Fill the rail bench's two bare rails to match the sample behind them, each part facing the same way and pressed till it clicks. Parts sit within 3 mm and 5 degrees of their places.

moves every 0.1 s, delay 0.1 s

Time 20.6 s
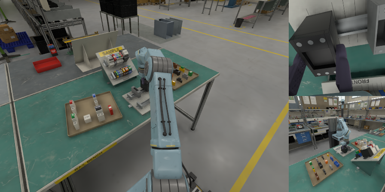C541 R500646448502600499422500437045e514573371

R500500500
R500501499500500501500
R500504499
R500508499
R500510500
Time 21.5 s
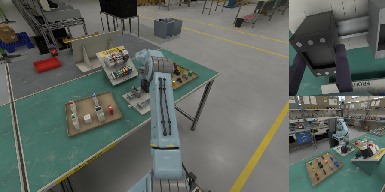C541 R500648448501600500422501437045e514573372

R500505500
R500502500499499500510
R500501500499499500509
hold
hold
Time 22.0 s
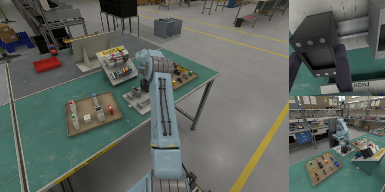C541 R500648448501600499423500437054e514573372

hold
R499499499
R498498498
R498492498
R498486499
R492479496500499500500
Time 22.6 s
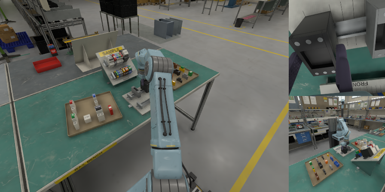C541 R500647447501600499423500437054e514572371

R482477492500496500500
R467480485500490500500
R457487480499484500500
R452492477499482500500
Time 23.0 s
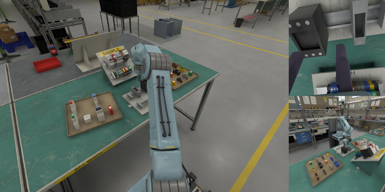C541 R492638444501600499427500431054e510567368

R452496476500482500500
R451497476500481500500
R450497476500481500500
R452498477500481501500e484496493
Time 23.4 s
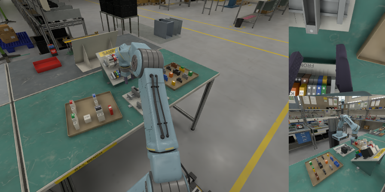C541 R471635434501600499449500414054e502561363

R452499476500481501500e484498494
R453498477500482500500
R451498476500481500500
R452498477500481501500
